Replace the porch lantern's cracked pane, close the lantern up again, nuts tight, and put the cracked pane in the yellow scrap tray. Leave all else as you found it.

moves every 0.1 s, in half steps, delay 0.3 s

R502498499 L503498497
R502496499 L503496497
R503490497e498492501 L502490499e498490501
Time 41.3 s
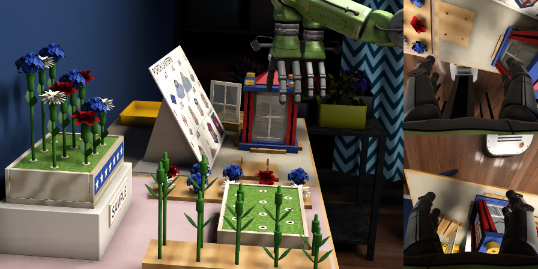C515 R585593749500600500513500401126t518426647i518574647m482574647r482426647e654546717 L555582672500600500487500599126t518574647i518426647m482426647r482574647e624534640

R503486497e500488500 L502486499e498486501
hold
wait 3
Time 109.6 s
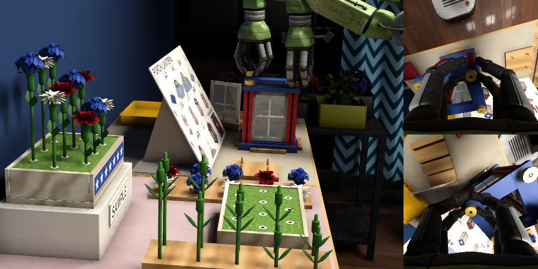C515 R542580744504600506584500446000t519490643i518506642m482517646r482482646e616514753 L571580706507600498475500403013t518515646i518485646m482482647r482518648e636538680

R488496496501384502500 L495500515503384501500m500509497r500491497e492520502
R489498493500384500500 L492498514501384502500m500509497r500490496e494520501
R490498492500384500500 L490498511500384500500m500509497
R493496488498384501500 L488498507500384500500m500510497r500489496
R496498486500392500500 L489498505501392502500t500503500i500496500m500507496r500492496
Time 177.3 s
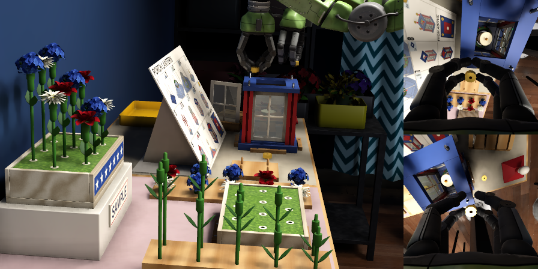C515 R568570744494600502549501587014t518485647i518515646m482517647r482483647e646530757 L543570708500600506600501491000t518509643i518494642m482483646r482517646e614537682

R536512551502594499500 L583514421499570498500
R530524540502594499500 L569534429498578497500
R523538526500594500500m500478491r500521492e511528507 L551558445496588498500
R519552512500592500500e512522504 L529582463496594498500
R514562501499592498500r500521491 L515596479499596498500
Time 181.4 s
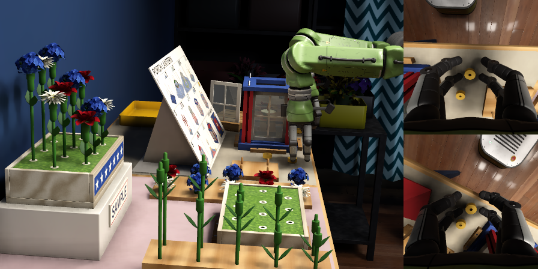C515 R584620759507600503541500409027t518477647i518521646m482524647r482477647e657561762 L570620679507600500492500400026t518523645i518480645m482480645r482521645e642550669

R500400500499484498500t500505499i500492498m500492498r500508498 L503392501502532499500t500504502
R500400500499472498500t500501500i500498500m500498500r500502500 L500392500503554498500m500496501
R501400502499458498500t500504499i500495498m500494499r500506499 L498396504503572498500
R499400503496444498500t500498501i500503501m500502501r500498501 L497400511504584500500
R495410515494434499500e491454501 L490416534504586500500e475456513
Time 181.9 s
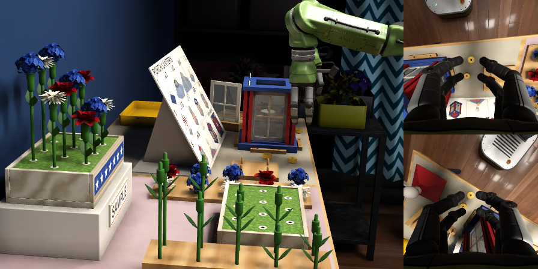C515 R584598759506600503548500412016t518483646i518515646m482517646r482483646e656555762 L570595679506600500475501403029t518523647i518478647m482478647r482522647e643542669

R488428531496424500500t500498501 L479438562506582501500
R480452543495422503500 L470466584504572502500
R473476552496428505500 L465486596504560502500
R476492545496444505500 L465496599502552503500
R485498533498460504500 L465498599503550505500
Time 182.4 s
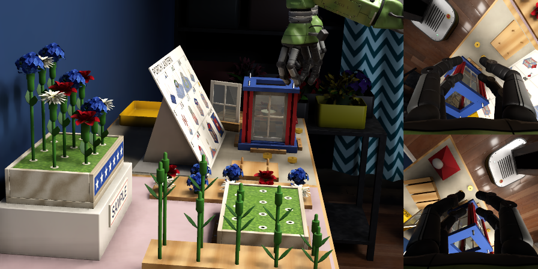C515 R582575763504600502589498454019t518482647i518517646m482518646r482483646e653538763 L566574688505600500416504446030t518523647i518477647m482477646r482523647e638529672

R494498518499478503500 L467500595503548505500
R503498505499492503500 L472500588503544505500
L477498570503536505500
R503498498 L484498547503524505500
L490500525502514503500
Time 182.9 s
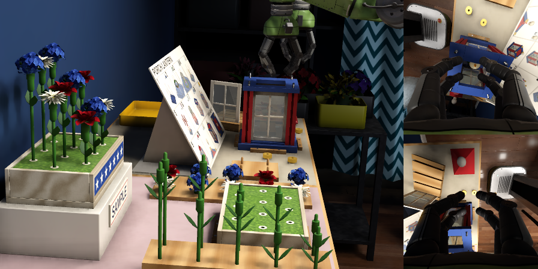C515 R577573772500600500600500491019t518482647i518517646m482518646r482482646e651535766 L556573717503600499400503496030t518523647i518477647m482477647r482523647e624523686

hold
L502500499
hold
hold
Lt500505501i500495501m500495501r500506501
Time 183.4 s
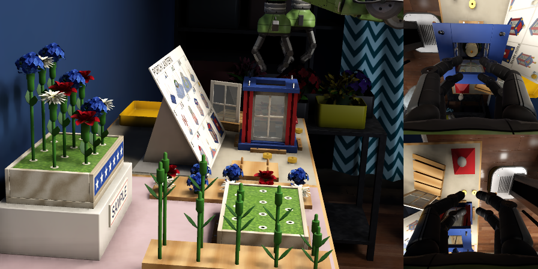C515 R577573772500600500600500491019t518482647i518517646m482518646r482482646e651535766 L553573724501600500400501509030t518523647i518477647m482477647r482523647e621522690

Lt500525503i500474503m500473503r500526503
Lt500552497i500446497m500446497r500554497
Lt500563484i500438488m500436486r500561488
Lt500548481i500453484m500448480r500547484
Lt500529482i500471484m500469482r500529484
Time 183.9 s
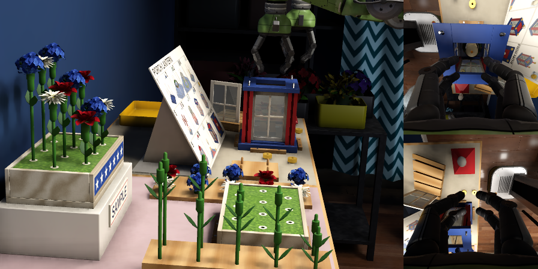C515 R577573772500600500600500491019t518482647i518517646m482518646r482482646e651535766 L553573724501600500400501509060t518539650i518463650m482462649r482537650e622522690

Li500483488m500485490r500518488
hold
hold
hold
Lt500497502i500503502m500503502r500497502
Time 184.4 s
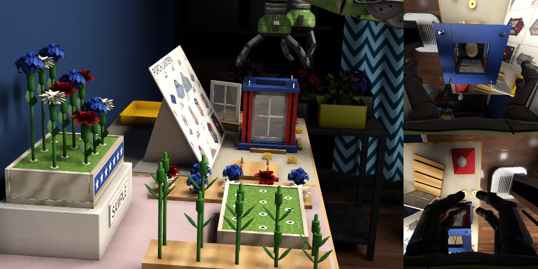C515 R577573772500600500600500491019t518482647i518517646m482518646r482482646e651535766 L553573724501600500400501508126t518597632i518401631m482399629r482599631e622522690

Lt500495504i500506503m500506503r500495503
Lt500495504i500506503m500505503r500495503
L502502499t500496504i500504503m500505503r500495503
L502516499t500492505i500511507m500511507r500488507
L502532499t500498501i500501500m500502501r500498501
L503546498501500502500i500499499
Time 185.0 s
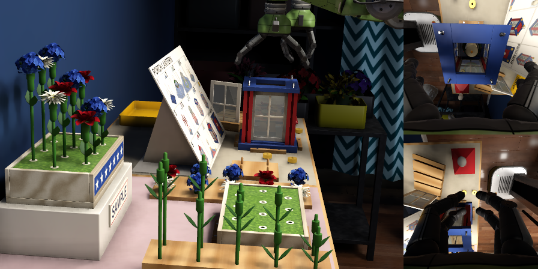C515 R577573772500600500600500491019t518482647i518517646m482518646r482482646e651535766 L553573724501600500400501508126t518596631i518406633m482403632r482597632e622522690

L503550498
L502544496t500501500
L502534496
L502518499
hold
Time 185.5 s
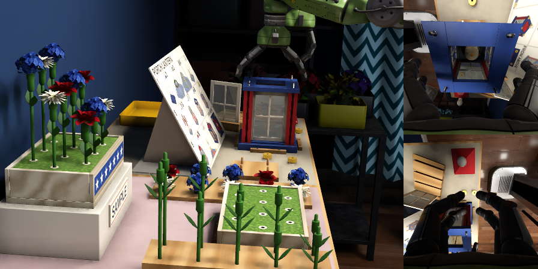C515 R577573772500600500600500491019t518482647i518517646m482518646r482482646e651535766 L553583724500600500400500509126t518593633i518407634m482406634r482593634e622527690

hold
L503498498t500497503i500503502m500503502r500497502
Lt500495504i500505503m500505503r500495503
Lt500495504m500505503r500495503
Lt500494504i500504503m500504503r500496503
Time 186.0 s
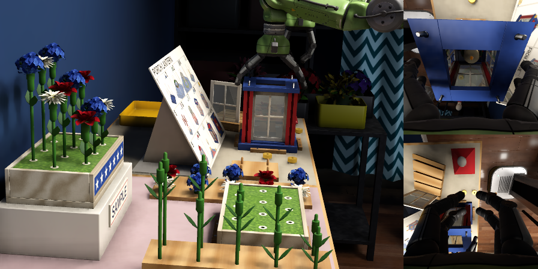C515 R577573772500600500600500491019t518482647i518517646m482518646r482482646e651535766 L553587724500600500400500509126t518593634i518407634m482406634r482594634e623530690

Li500505504m500505504r500495504
Lt500496503
Lt500501499i500506504m500505504r500495504
Lt500494503i500513506m500512506r500488506
Lt500475508i500540511m500539511r500461511
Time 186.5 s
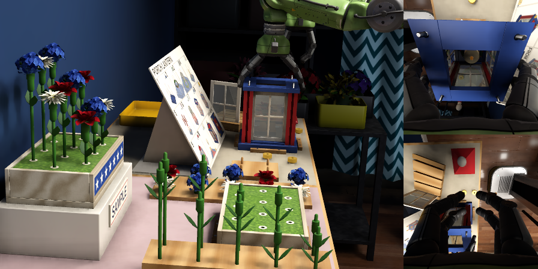C515 R577573772500600500600500491019t518482647i518517646m482518646r482482646e651535766 L553587724500600500400500509126t518586639i518412638m482412638r482587639e623530690

Lt500457510i500565508m500565508r500433508
Lt500451509i500573504m500572504r500425504
L503492498r500426504
L503480498m500572504
L502468499
L502460496
L501452478
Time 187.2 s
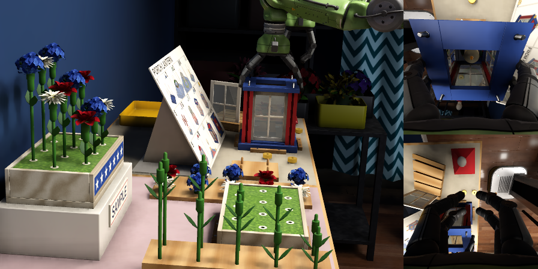C515 R577573772500600500600500491019t518482647i518517646m482518646r482482646e651535766 L553587724500600500400500509126t518583640i518417640m482417640r482584640e623530690

L499454456
L495470428
L496488406
L494496395
R501498494 L494496395
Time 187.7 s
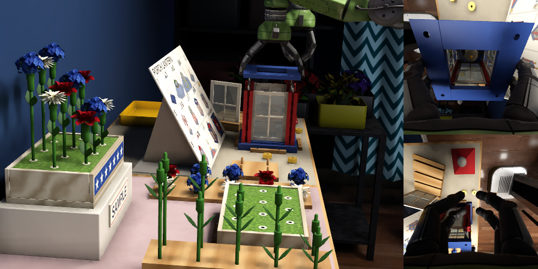C515 R577573772500600500600500491019t518482647i518517646m482518646r482482646e651535766 L553576720500600501400500509126t518583640i518417640m482417640r482584640e623525688

R498498478 L494496398
R496500455 L494496398
R491500428 L494496398
R485498406 L494496398
R484498395 L495498404
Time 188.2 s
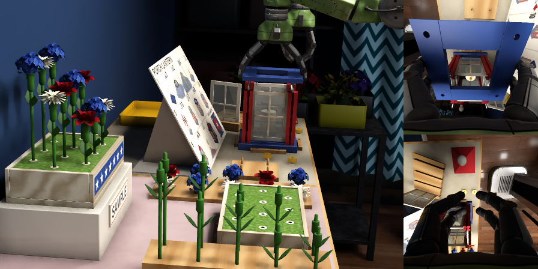C515 R577573770500600500600500491019t518482647i518517646m482518646r482482646e650535765 L550575693500600501400500509126t518583640i518417640m482417640r482584640e625526676

R484498390500500500500 L496498413t500452509m500571504
R484498390 L496496437
R483500393 L499496461
R485510403 L501496483e499484494
R488520420 Le500484500
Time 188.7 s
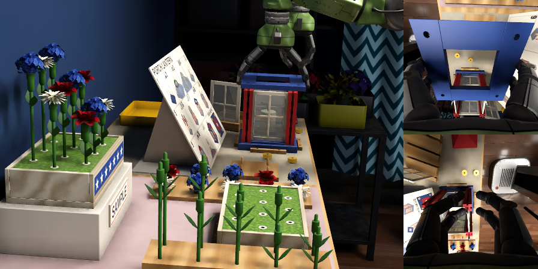C515 R572573746500600501600500491019t518482647i518517646m482518646r482482646e645536757 L548574667500600501400500509126t518583640i518417640m482417640r482584640e625525665

R495530454 L504496502498500501500
R501532486
R501518502
R503506505
hold
